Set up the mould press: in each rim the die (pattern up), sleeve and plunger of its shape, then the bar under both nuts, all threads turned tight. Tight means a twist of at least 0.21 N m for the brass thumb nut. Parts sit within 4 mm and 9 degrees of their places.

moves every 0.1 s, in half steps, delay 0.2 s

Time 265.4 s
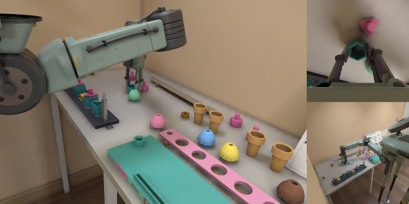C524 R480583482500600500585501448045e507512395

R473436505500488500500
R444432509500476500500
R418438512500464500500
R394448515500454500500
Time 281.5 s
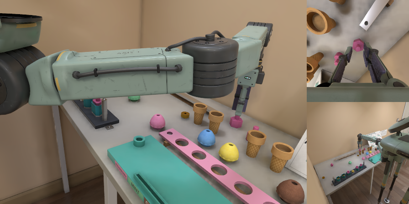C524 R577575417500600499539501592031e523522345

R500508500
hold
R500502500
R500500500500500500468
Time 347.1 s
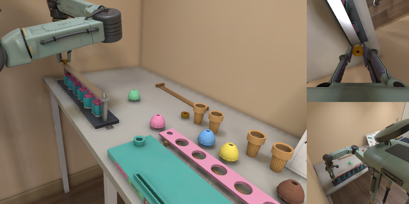C524 R397560503500600500401500483029e461515441

R498500501500534500500
R498500501500558500500
R498500501500576500500
R498500501500594500500
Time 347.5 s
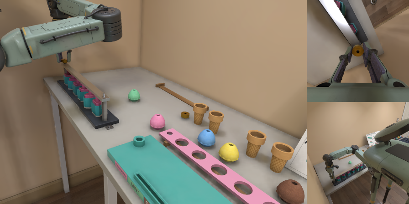C524 R397560503500600500400500499029e461514441

R498500501500606500500
R500500500500610500500
R500500500500614500500
R500500500500610500500
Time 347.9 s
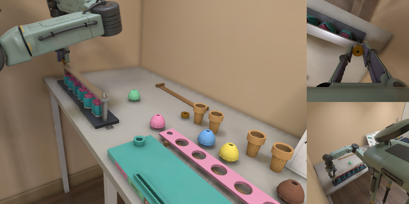C524 R397560503500600500423500563029e460510440

R500500500500612500500
R500500500500610500500
R500500500500612500500e499494498
R500498500500612500500
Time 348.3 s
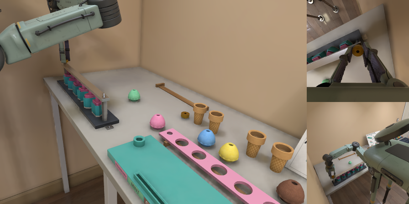C524 R397560503500600500491500600029e459503438

R499498498500610500500e500502500
R499498498502610499500e500504500
R499498498500610500500e500500500
R499498498500610500500e501504502
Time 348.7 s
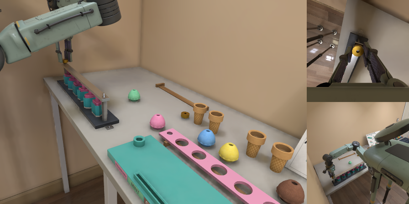C524 R397560503500600500566500575029e459501437

R499498498500608500500
R499498498500612500500e500500500
R499498498500612500500e500500500
R499498498500610500500e500500500
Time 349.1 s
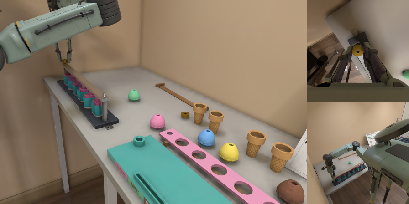C524 R397560503500600500600500505029e459502437

R498498497500608500500e499506503
R498498497500610500500
R496498498500610500500e498498501
R497498499500610500500e500506504
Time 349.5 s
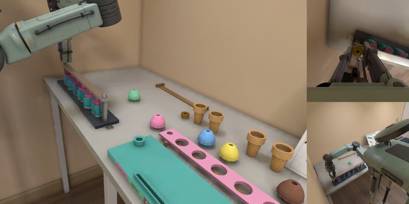C524 R397560503500600500573500431029e459502437

R497498499500606500500
R497498499500600500500
R497498499500588500500
R497498499500566500500e500498500
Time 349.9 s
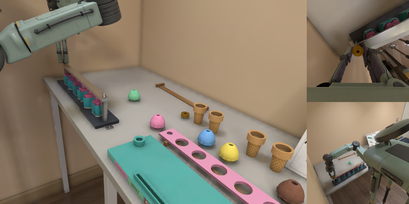C524 R397560503500600500503500400029e459501437

R497498499500544500500e506520506
R497498499500526500500
R497498499500514500512
R497498499500506500500
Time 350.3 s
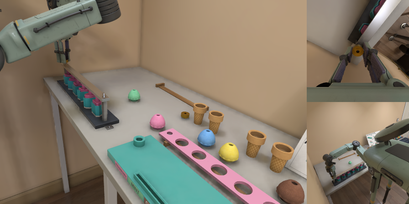C524 R397560503500600500461500408029e458500437

hold
hold
hold
hold
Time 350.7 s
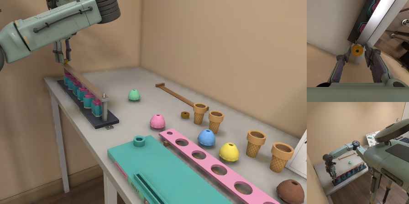C524 R397560503500600500457500410041e458500437

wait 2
R500500500500486500500
R500502500500466500500
R500502500500444500500
R500502500500426500500e507530507
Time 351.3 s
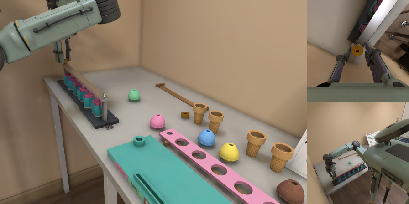C524 R397560503500600500464500407041e458500437

R500500500500408500500
R500500500500398500500
R500500500500392500500
R500500500500390500500
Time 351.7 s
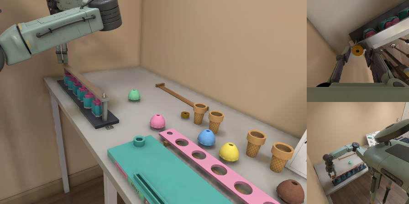C524 R397560503500600500521500402041e460505438

R498500501500390500500e501534513
R500500500499392498500
R500500500500392500500
R500500500500390500500e498498501
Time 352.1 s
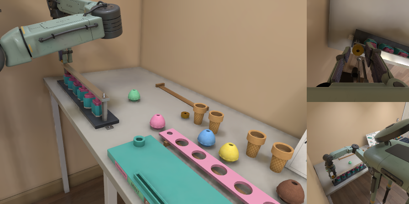C524 R397560503500600500584500446041e461512440

R500502500500390500500
R500500500500390500500
R500500500500392500500e498498501
R501500502500390500500e498484497
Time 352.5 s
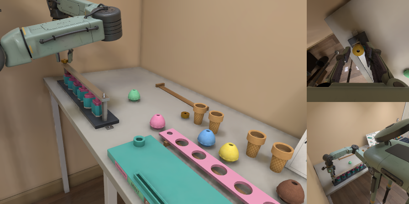C524 R397560503500600500598500522041e461514441

R500498500500392500500
R500500500500390500500e499506503
R500502500500390500500e499492498
R499500498500390500500
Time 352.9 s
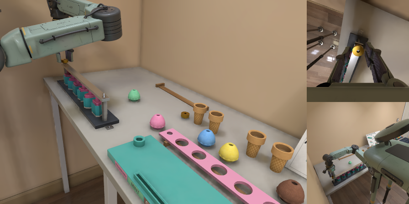C524 R397560503500600500553500585041e461514441

R499500498500390500500
R500500500500388500500e498496501
R501500502499388498500e499488498
R502498499500392500500
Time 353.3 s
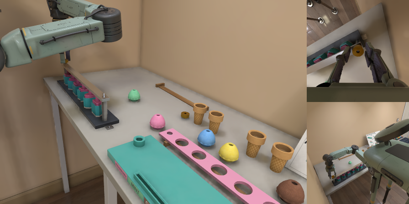C524 R397560503500600500475500597041e461515441

R500502500500392500500e500502500
R500502500500392500500e501490494
R500498500500402500500
R500498500500416500500
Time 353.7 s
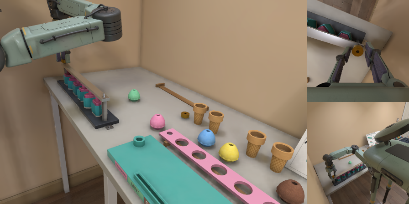C524 R397560503500600500413500550041e461514441

R500500500500434500500
R500502500500454500500
R500500500500474500500
R500500500500488500460
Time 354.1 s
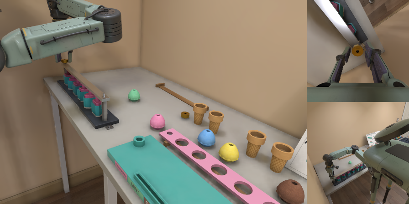C524 R397560503500600500400500496041e461515441

R500500500500494500500
hold
hold
hold
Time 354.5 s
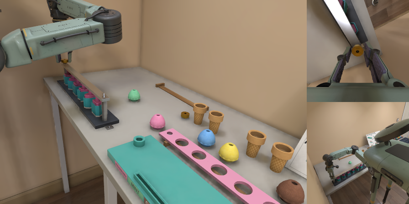C524 R397560503500600500401500487033e461516441

hold
hold
R498500501500516500500
R497500499500534500500
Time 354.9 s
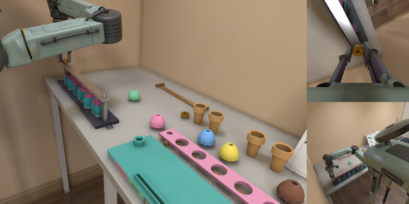C524 R397560503500600500401500487030e461516441

R497500499500556500500
R497500499500576500500
R497500499500594500500
R497500499500604500500
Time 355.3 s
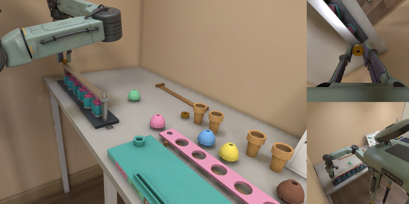C524 R397560503500600500401500517029e461514441

R497500499500610500500
R497500499500612500500
R497500499500612500500
R497500499500610500500
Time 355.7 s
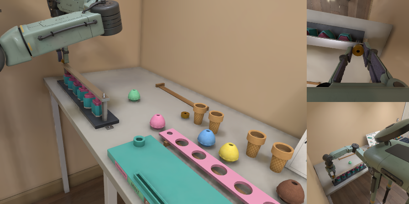C524 R397560503500600500439500579029e460509439

R497498499500610500500
R498498501500612500500e497484495
R498498501500612500500e500498500
R498498501500612500500
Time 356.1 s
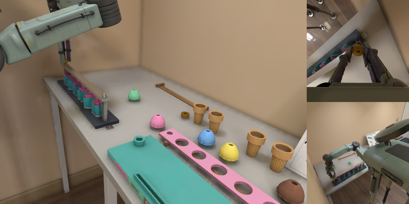C524 R397560503500600500513501599029e459503438

R498498501502610499500e500500500
R498498501502610499500
R500498500500610500500e501506502
R500498500500610500500e501506502
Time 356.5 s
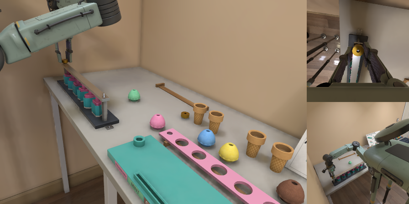C524 R397560503500600500581500559029e459502437

R500498500500610500500
R500498500500610500500e500500500
R500498500500610500500e501502502
R500498500500610500500e500498500
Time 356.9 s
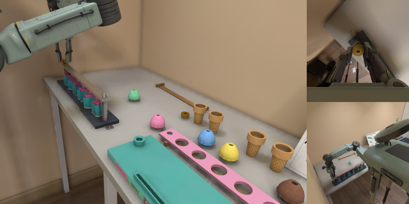C524 R397560503500600500599500484029e459501437

R499498498500610500500e500500500
R499498498500608500500
R499498498500612500500e501506502
R499498498500608500500e501506502
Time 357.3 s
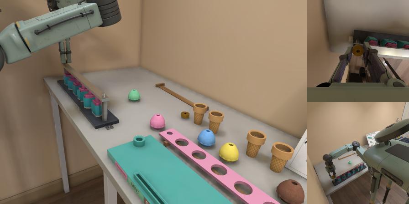C524 R397560503500600500557500418029e459502437

R499498498500600500500
R499498498500586500500
R499498498500564500500
R499498498500544500500
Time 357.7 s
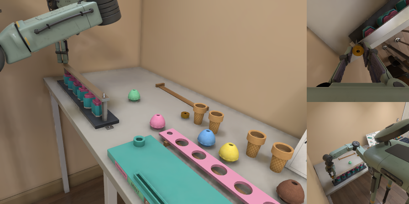C524 R397560503500600500487500401029e459501437

R499498498500526500500
R499498498500514500512
R499498498500506500500
R499498498
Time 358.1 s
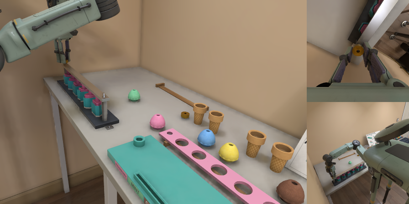C524 R397560503500600500459500409029e457497436

hold
R500500500500500500500
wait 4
R500502500500484500500e505514504
R500502500500466500500
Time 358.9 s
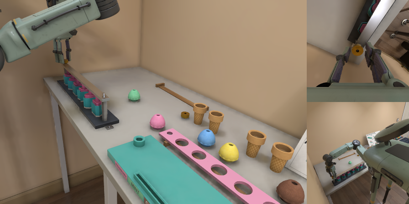C524 R397560503500600500457500410041e457497436

R500502500500444500500
R500500500500426500500
R500500500500408500500
R500500500500396500500
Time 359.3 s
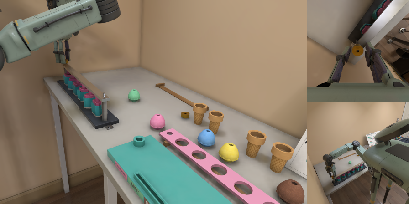C524 R397560503500600500479500402041e458500437

R500500500500392500500
R500500500500390500500e506538510
R500500500500392500500
R500502500500390500500
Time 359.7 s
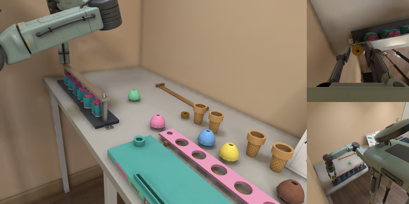C524 R397560503500600500549500413041e460506438

R500500500500392500500
R500500500500390500500
R500500500499390498500e499508506
R500500500500390500500e498496501
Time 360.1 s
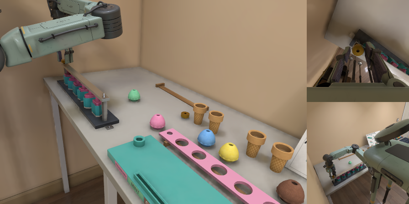C524 R397560503499600500596501473041e461512440

R500500500500390500500
R500500500500390500500
R500500500500390500500e499492498
R500500500500390500500
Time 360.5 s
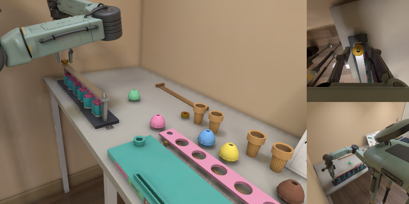C524 R397560503500600500587500550041e461514441

R500500500500392500500
R500502500500390500500e500500500
R500500500500390500500e500486496
R499498498500392500500
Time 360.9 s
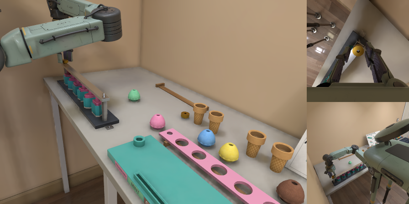C524 R397560503500600500525500597041e461515441

R500500500500392500500e501508502
R501502502500390500500e499492498
R500500500500390500500
R500498500500392500500
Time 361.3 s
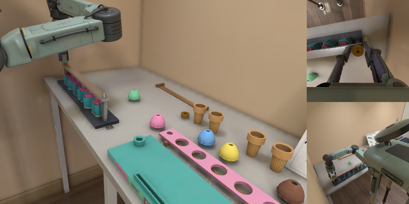C524 R397560503500600500448500586041e461514441

R500500500500400500500e501494497
R500500500500412500500e498482497
R500498500500434500500
R500500500500456500500
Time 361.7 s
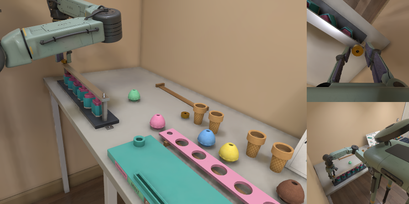C524 R397560503500600500403500526041e461514441

R500502500500474500500
R500500500500486500460
R500500500500494500500
hold
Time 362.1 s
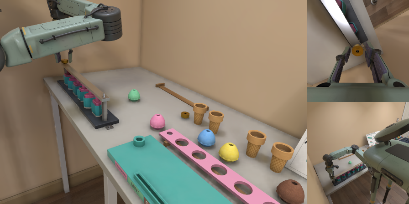C524 R397560503500600500401500490041e461514441

hold
hold
hold
R497500499500500500500
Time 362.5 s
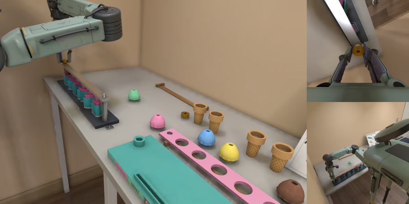C524 R397560503500600500401500487030e461514441

hold
hold
R497500499500516500500
R497500499500534500500
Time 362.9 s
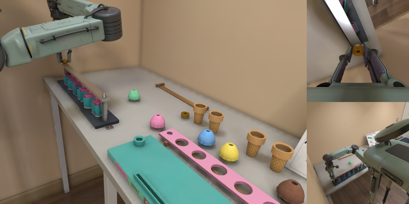C524 R397560503500600500401500487029e461514441

R497500499500556500500
R497500499500574500500
R497500499500592500500
R497500499500606500500
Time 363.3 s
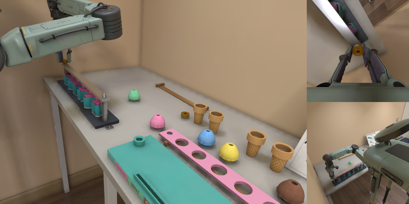C524 R397560503500600500400500510029e461512440

R497500499500610500500
R497500499500612500500
R497500499500610500500
R498500501500612500500
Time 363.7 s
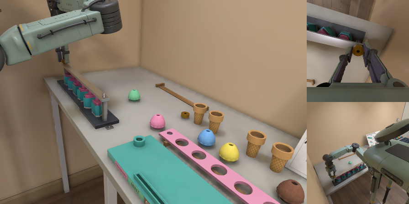C524 R397560503500600500431500573029e460507439

R498500501500612500500e499494498
R498500501500610500500
R498500501500610500500e500502500
R498500501500610500500e500502500
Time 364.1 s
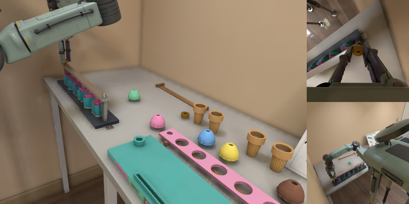C524 R397560503500600500505500600029e459502437

R500500500500608500500
R500500500500608500500e499502503
R500498500500610500500e501504502
R500498500500612500500e502508503
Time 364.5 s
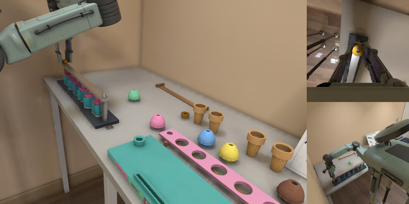C524 R397560503500600500575500567029e459501437

R500498500500612500500e500500500
R500498500500608500500e498492497
R499498498500608500500e500502500
R499498498500610500500e500500500
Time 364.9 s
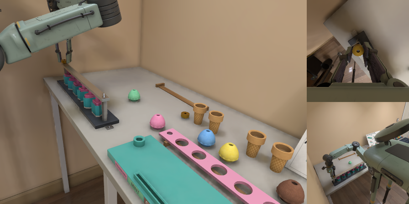C524 R397560503500600500600500493029e459502437

R499498498500608500500e501504502
R499498498500610500500e501504502
R499498498500610500500
R499498498500610500500e500500500
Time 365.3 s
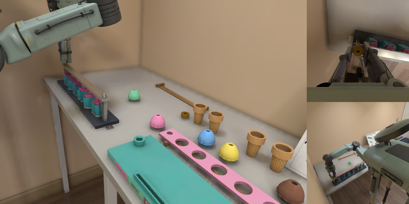C524 R397560503500600500565500424029e459502437

R499498498500600500500e501506502
R499498498500586500500
R499498498500564500500
R499498498500544500500
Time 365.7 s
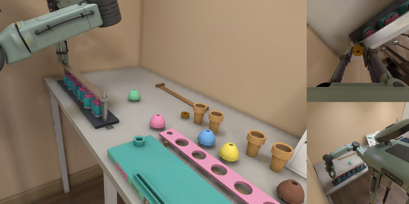C524 R397561503500600500493500400029e459502437

R499498498500526500500
R499498498500514500512
R499498498500506500500
hold
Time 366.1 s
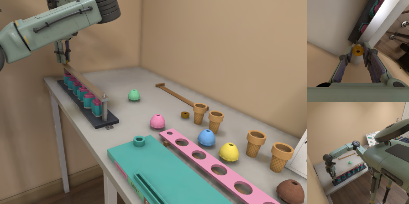C524 R397561503500600500459500409029e458499437

hold
R500500500
hold
hold
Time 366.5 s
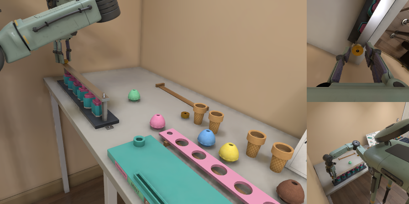C524 R397560503500600500457500410041e458499436

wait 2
R500502500500486500500
R500502500500466500500
R500502500500444500500e507526507
R500500500500424500500
